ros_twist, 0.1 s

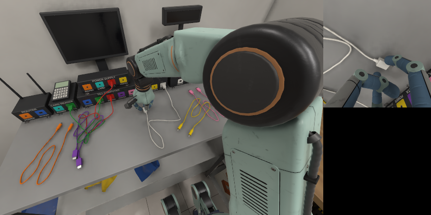R 510 109 30, 11 0 -99, 99 2 11, 36, tips 0 28 102, 21 13 147, -22 12 147. Base. Head -21 47. Camera 90 182 490, 64 -24 -73, -35 -94 0

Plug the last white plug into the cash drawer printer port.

twist: {linear: {x: -0.003, y: 0.000, z: -0.028}, angular: {x: 0.00, y: 0.00, z: 0.00}}
gripper: {position: 0.036}
thumb: {thumb_x: 0.000, thumb_y: 0.000, thumb_z: 0.000}
index: {index_x: 0.000, index_y: 0.000, index_z: 0.000}
middle: {middle_x: 0.000, middle_y: 0.000, middle_z: 0.000}
cmd_vel: {linear: {x: 0.000, y: 0.000}, angular: {z: 0.00}}
head: {pan: 0.00, tilt: 0.00}
